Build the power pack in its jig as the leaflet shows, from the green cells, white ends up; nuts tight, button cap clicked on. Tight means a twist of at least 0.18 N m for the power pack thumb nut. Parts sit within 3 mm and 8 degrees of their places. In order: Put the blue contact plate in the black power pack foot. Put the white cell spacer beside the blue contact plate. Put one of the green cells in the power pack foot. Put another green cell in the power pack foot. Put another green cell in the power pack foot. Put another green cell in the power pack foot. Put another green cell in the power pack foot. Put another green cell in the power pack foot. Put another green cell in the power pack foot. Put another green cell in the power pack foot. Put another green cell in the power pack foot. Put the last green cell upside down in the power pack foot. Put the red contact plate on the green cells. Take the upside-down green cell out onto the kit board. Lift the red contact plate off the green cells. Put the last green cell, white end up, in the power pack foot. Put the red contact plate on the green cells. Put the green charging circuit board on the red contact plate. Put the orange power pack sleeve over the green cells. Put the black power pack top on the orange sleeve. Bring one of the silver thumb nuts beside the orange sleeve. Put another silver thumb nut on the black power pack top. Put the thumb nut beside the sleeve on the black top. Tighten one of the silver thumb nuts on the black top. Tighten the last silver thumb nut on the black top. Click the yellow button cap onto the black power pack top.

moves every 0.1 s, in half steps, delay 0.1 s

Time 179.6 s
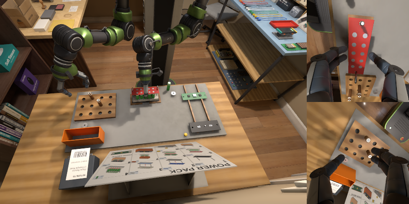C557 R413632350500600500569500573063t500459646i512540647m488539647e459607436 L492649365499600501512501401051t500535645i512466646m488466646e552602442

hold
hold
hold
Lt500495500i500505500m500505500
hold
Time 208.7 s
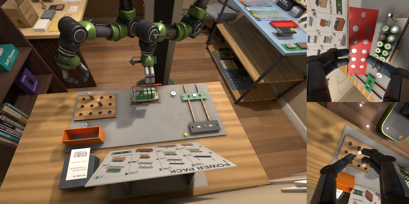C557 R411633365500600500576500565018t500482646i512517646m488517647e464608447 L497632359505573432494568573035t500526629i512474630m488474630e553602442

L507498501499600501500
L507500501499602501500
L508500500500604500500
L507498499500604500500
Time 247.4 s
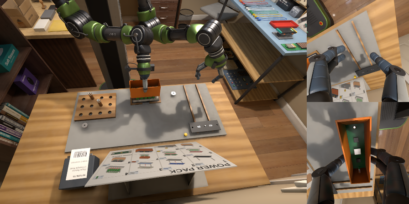C557 R491640365500600502487498599050t500466645i512533646m488533647e411594419 L571632373500600500592500460059t500539645i512462647m488462647e495605436

R496548501
R499538501
R497524503
hold
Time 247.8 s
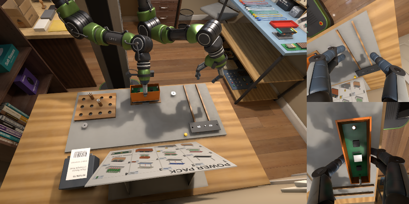C557 R491649365500600502487498599050t500466645i512533646m488533647e411594419 L571632373500600500592500460059t500539645i512462647m488462647e495605436

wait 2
R499498501t500510499i500492499m500492499
Rt500503500i500497500m500497500
Rt500499500i500501500m500501500
Rt500498500i500502500m500502500
Rt500497500i500503500m500503500
Rt500496500i500504500m500504500
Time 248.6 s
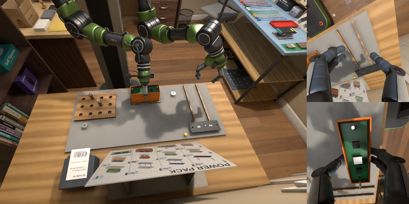C557 R491650365500600502487498599054t500463645i512535647m488535647e411594419 L571632373500600500592500460059t500539645i512462647m488462647e495605436

hold
Rt500498500
R499494501
R499478501
R496458501 L494498500
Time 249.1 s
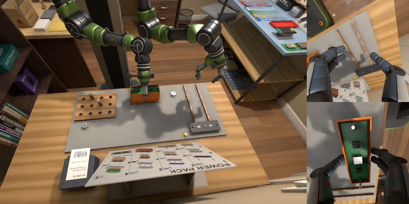C557 R491650365500600502487498599061t500460645i512538647m488538647e411594419 L571632373500600500592500460059t500539645i512462647m488462647e495605436

R486430500500504500500 L479498490500506500500
R467414499500508500500 L456498476500512500500
R432428492500516500500 L425500456500520500500
R397456488500524500500 L399500440500528500500
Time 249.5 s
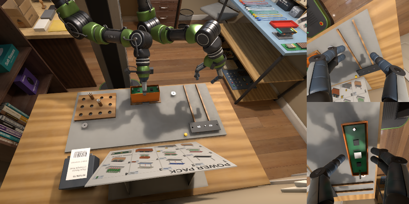C557 R489641364500600502489498599061t500460645i512538647m488538647e410595419 L568632372500600500591500458059t500539645i512462647m488462647e494605436

R371482485500528503500 L380500428499534499500
R363492485499532501500t500504500i500496500m500496500 L372500424500536500500
R361494484499532501500t500512500i500488500m500488500 L370502424499536501500
R361494484499532501500t500512500i500488500m500488500 L372502424499536501500
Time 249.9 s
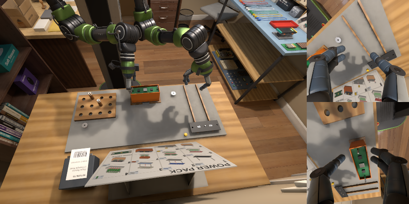C557 R471636362501600502503498600060t500461645i512538647m488538647e399600421 L551633361501600500582500443059t500539645i512462647m488462647e488606437

R363494482500532503500t500501500i500499500m500499500 L372502424499536501500
R361494484500532503500t500505499i500496499m500495499 L372502424499538501500
R361496484500532503500t500504500i500496500m500496500 L371502423499538501500
R361494484499532501500t500505499i500496499m500495499 L370502424499538501500
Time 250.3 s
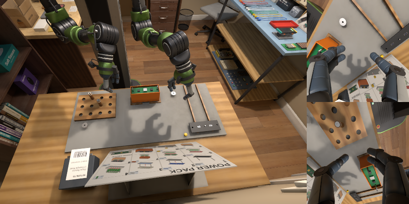C557 R449635359501600501522499598044t500469645i512530647m488530647e387605425 L530633348501600500569500427059t500539645i512462647m488462647e484606435

R361494484499532501500t500509498i500492499m500492499 L370500424499536501500
R363494485499532501500t500502500i500499500m500498500 L370500424499536501500
R363494485499532501500t500506499i500495499m500495499 L372500424500536500500
R364494483499532501500t500497502i500501501m500502501 L372502424500536500500
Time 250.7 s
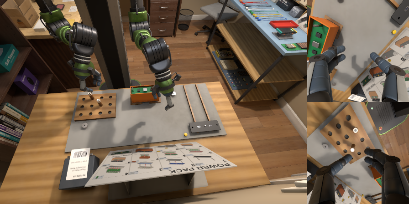C557 R427634355501600501539499592028t500477644i512523646m488522646e376607430 L509634335500600500552500415059t500539645i512462647m488462647e481605430

R363494482499532501500t500497501 L372502424499536501500
R364494483500532503500i500502501 L372502424499536501500
R364496483500532503500 L372502424499536501500
R371494485499532501500m500501500 L375500427499536501500
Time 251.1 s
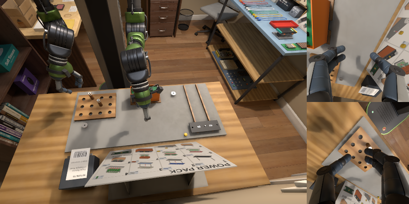C557 R404633352501600500555499584032t500475645i512524647m488524647e370608435 L489634322501600500534500406059t500539645i512462647m488462647e477602421

R390496489499526501500 L395500438499530501500
R415496492499520501500 L419500454499524501500
R450498496 L452500472
R476498499 L476498487499508501500
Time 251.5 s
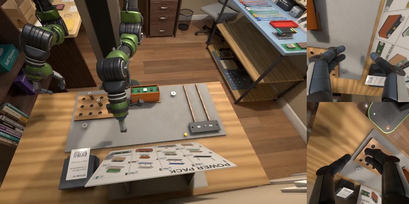C557 R385633350501600500567499574033t500474645i512524647m488525647e367608437 L471635310501600500516500401059t500539645i512462647m488462647e473598412

hold
hold
hold
hold
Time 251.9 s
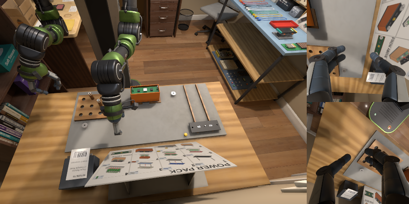C557 R382632349500600500569500572033t500474645i512524647m488525647e367608438 L468635309500600500513500401059t500539645i512462647m488462647e472597411

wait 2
R503500503 L503500503
hold
R503500503
L503498503
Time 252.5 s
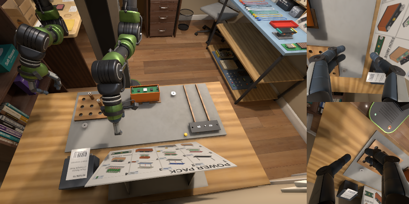C557 R382633349500600500569500572033t500474645i512524647m488525647e367608438 L468635309500600500513500401059t500539645i512462647m488462647e472598411

hold
hold
hold
B500503500
B500509500
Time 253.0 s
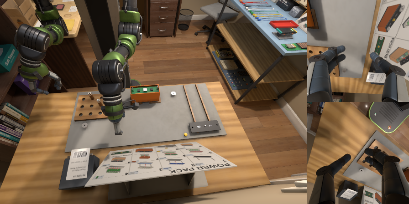C557 R383633349500600500569500572033t500474645i512524647m488525647e367608438 L468635309500600500513500401059t500539645i512462647m488462647e472598411

B500519500
B500529500
L508500503 B500539500
B501548500
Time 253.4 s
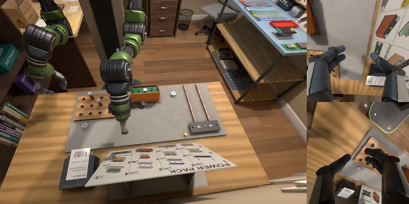C557 R391633350500600500569500572033t500474645i512524647m488525647e374608439 L476635310501600500513500401059t500539645i512462647m488462647e479598412

B501555500
B500561500
B500565500
R500498503 B501569500
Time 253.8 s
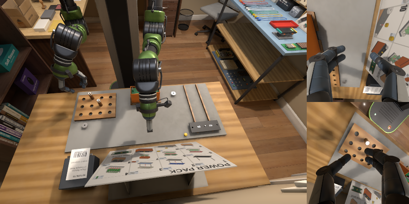C557 R415633353500600500569500572033t500474645i512524647m488525647e396608441 L500635312500600500513500401059t500539645i512462647m488462647e501598414

B501571500
B500571499
B500570499
B500567500
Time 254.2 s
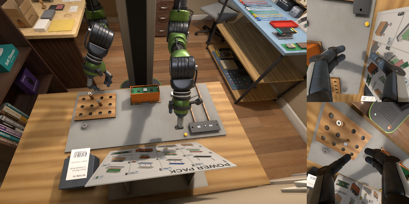C557 R444633357500600500569500572033t500474645i512524647m488525647e425608445 L529635316500600500513500401059t500539645i512462647m488462647e530598418

B501562500
B501556500
B500550500
B500542500
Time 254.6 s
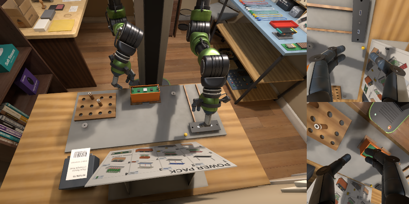C557 R467632359500600500569500572033t500474645i512524647m488525647e451608448 L552635319500600500513500401059t500539645i512462647m488462647e556598421

B500532500
B500522500
B500512500
hold
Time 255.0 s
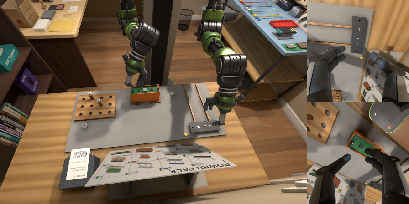C557 R481632361499600500569500572033t500474645i512524647m488525647e465608450 L567635321500600500513500401059t500539645i512462647m488462647e570598422

hold
hold
hold
hold
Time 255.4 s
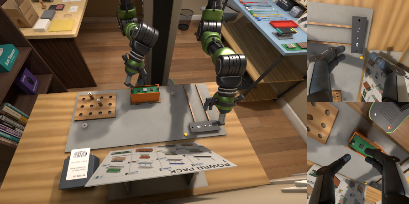C557 R481633361500600500569500572033t500474645i512524647m488525647e466608450 L567635320500600500512500401059t500539645i512462647m488462647e571598422

hold
hold
hold
hold
